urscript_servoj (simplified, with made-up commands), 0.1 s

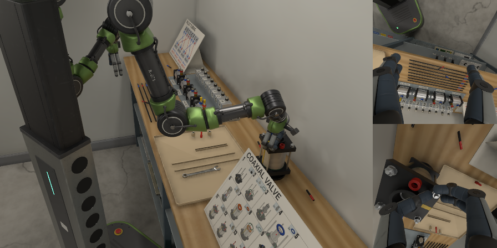R joints 47 10 93 25 -74 138, 455 -554 1028, -2 -1 -100, -100 9 2, 7, tips 0 -13 129, 12 6 127, -12 17 132. L joints 7 -6 130 -34 -99 -135, 414 320 1136, 0 0 -100, 42 91 0, 126, tips 0 75 145, 12 -74 147, -12 -74 147. Torso joints 830. Base. Camera -518 -900 1780, 65 52 -55, 63 -78 1
right: servoj([0.8141, 0.1817, 1.6264, 0.4433, -1.2844, 2.4075])
right: rq_move(241)
right: set_thumb([0.000, -0.013, 0.129])
right: set_index([0.012, 0.006, 0.127])
right: set_middle([-0.012, 0.017, 0.132])
left: servoj([0.1175, -0.0968, 2.2766, -0.5858, -1.7305, -2.3544])
left: rq_move(0)
left: set_thumb([0.000, 0.075, 0.145])
left: set_index([0.012, -0.074, 0.147])
left: set_middle([-0.012, -0.074, 0.147])
set_torso([0.830])
set_base([0.000, 0.000, 0.0000])

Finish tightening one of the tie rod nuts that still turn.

right: servoj([0.8532, 0.2582, 1.5248, 0.6500, -1.5292, 1.9494])
right: rq_move(230)
right: set_thumb([0.000, -0.015, 0.130])
right: set_index([0.012, 0.013, 0.130])
right: set_middle([-0.012, 0.015, 0.131])
set_base([0.000, 0.000, -0.0003])
